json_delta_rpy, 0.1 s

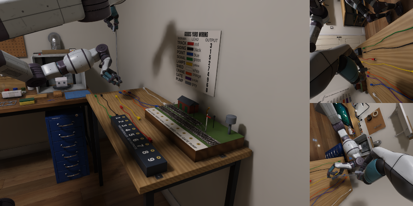R 735 371 471, 35 26 -90, -58 81 0, 0, tips 23 45 153, 26 71 155, 9 56 79. L 751 413 140, 59 -49 -64, 70 71 10, 7, tips 22 -38 152, 24 -77 153, 9 -55 92. Base. Camera 417 -832 445, 41 85 -33, 90 -43 1

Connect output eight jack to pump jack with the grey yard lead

{"left": {"position": {"x": 0.3, "y": -1.4, "z": 0.0}, "rotation": {"roll": 2.5, "pitch": 0.4, "yaw": 0.2}, "grip": 0.01, "thumb": {"thumb_x": 1.4, "thumb_y": -7.9, "thumb_z": -2.7}, "index": {"index_x": 1.4, "index_y": 7.7, "index_z": -2.6}, "middle": {"middle_x": 0.8, "middle_y": 0.0, "middle_z": -3.0}}}
